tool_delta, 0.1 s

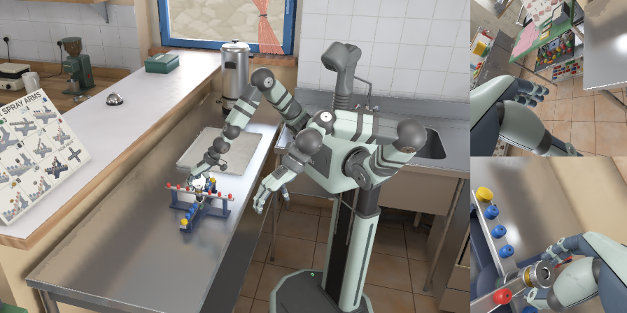R -144 882 1333, 2 100 1, -99 2 -14, 39, tips 13 14 104, 19 67 106, 5 66 105, -9 34 53. L 103 650 903, 0 100 0, 90 0 43, 81, tips 13 10 103, 18 -89 104, 3 -89 105, -11 -90 102. Base. Camera 1005, 0 49 87, 100 0 0

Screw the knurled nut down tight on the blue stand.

R500501500500500450498t499500500i501498500m500499500r500500502 L501499500500500500500 B500500500
